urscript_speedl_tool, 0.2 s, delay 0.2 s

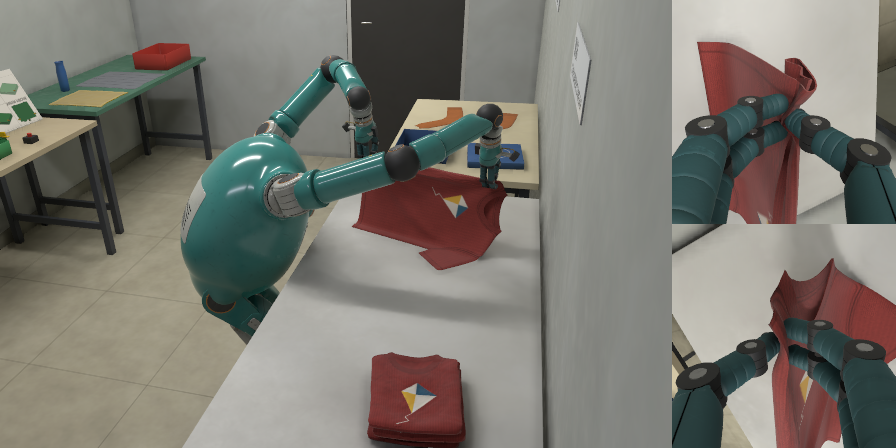R 439 765 1706, 16 95 25, -51 30 -80, 0, tips 0 -10 146, 12 7 147, -12 7 147. L 90 767 1932, 17 96 24, 55 -30 78, 0, tips 0 9 145, 12 -5 147, -12 -4 146. Base. Camera 997, -2 46 89, 100 4 0

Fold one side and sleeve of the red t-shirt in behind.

speedl(in_tool([0.001, -0.023, -0.077, 0.13, 0.09, 0.25]), a=5) # right
rq_move(255) # right
set_thumb([0.000, 0.000, 0.000]) # right
set_index([0.000, 0.000, 0.000]) # right
set_middle([0.000, 0.000, 0.000]) # right
speedl(in_tool([-0.003, 0.127, -0.042, -0.18, -0.08, 0.26]), a=5) # left
rq_move(255) # left
set_thumb([0.000, 0.000, 0.000]) # left
set_index([0.000, 0.000, 0.000]) # left
set_middle([0.000, 0.000, 0.000]) # left
set_base([0.000, 0.000, 0.00])
